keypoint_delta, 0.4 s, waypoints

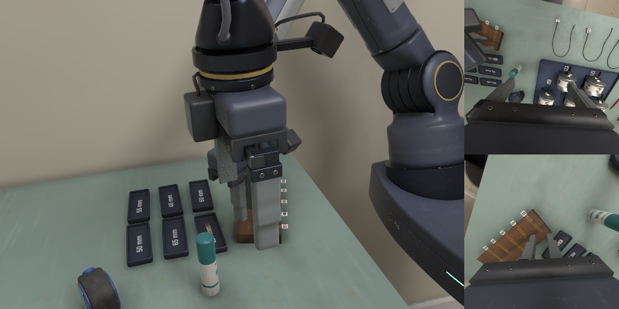R -2 376 534, 0 100 0, -65 0 -76, 22. L -3 222 331, 0 100 0, 29 0 -96, 110. Camera 435, -3 46 89, 100 7 0

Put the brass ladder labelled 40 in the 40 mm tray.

R552502519482500508517500490 L500500500500500500500500500
